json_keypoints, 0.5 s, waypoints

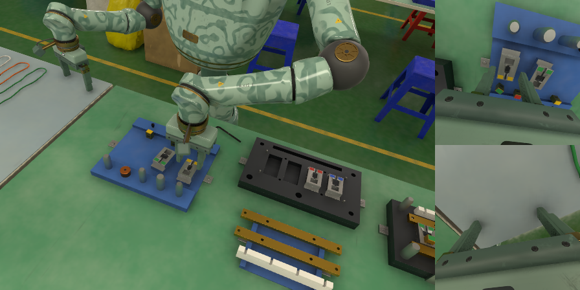R 359 -310 14, 0 0 -100, 0 -100 0, 110. L 408 230 62, 0 0 -100, 26 -97 0, 46. Base. Camera 794 529 644, -59 -35 -73, -60 80 11
{"right": {"points": [359.1, -310.3, 133.5, 359.0, -245.3, 13.6, 359.0, -375.3, 13.5]}, "left": {"points": [408.1, 230.1, 181.5, 417.1, 198.0, 61.7, 399.9, 261.5, 61.4]}, "base": [0.0, 0.0, 0.000]}

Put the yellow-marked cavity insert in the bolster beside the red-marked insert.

{"right": {"points": [358.9, -310.5, 133.8, 358.9, -245.4, 13.8, 358.9, -375.4, 13.7]}, "left": {"points": [409.0, 230.7, 152.5, 417.9, 198.5, 32.6, 400.7, 262.0, 32.4]}, "base": [0.1, -0.1, 0.000]}
